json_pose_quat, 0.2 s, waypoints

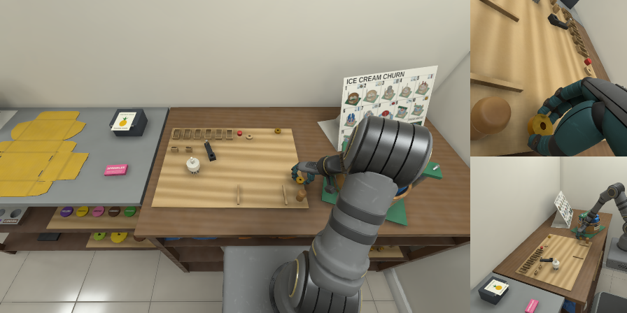R 420 -84 883, 0 0 -100, 64 77 0, 22, tips 13 22 104, 20 57 105, 5 57 105. Base. Head 0 52. Camera 15 158 1543, 61 0 -79, 0 -100 0
{"arm": {"position": [0.420, -0.084, 0.883], "rotation": [0.001, -0.342, -0.940, 0.000], "gripper": 0.022, "thumb": [0.013, 0.022, 0.104], "index": [0.020, 0.057, 0.105], "middle": [0.005, 0.057, 0.105]}, "base": [0.000, 0.000, 0.000], "head": [-0.001, 0.909]}

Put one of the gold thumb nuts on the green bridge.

{"arm": {"position": [0.420, -0.084, 0.888], "gripper": 0.008, "thumb": [0.014, 0.039, 0.099], "index": [0.019, 0.049, 0.103], "middle": [0.004, 0.050, 0.102]}, "head": [-0.003, 0.908]}
